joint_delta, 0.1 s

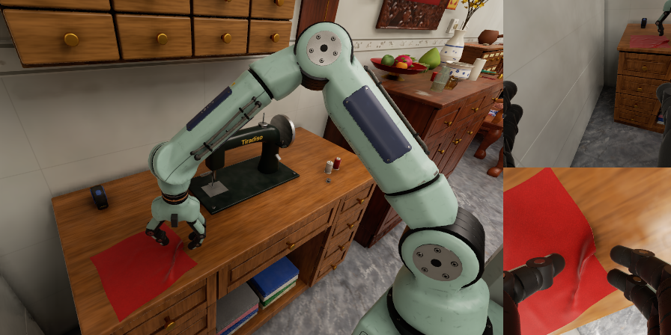R joints 78 26 36 103 144 -55 31, 370 -689 812, -3 -14 -99, -86 50 -4, 50, tips 0 -37 176, 15 35 178, -15 35 178. L joints 0 30 -13 125 69 67 -86, 567 61 959, 35 -89 -31, -93 -36 -1, 152, tips 0 92 177, 15 -91 178, -15 -91 178. Torso joints 436. Camera 551 -203 1385, -55 -63 -54, -78 61 8

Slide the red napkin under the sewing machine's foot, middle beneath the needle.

R485514504479543475514499t500501501i500499500m500499500
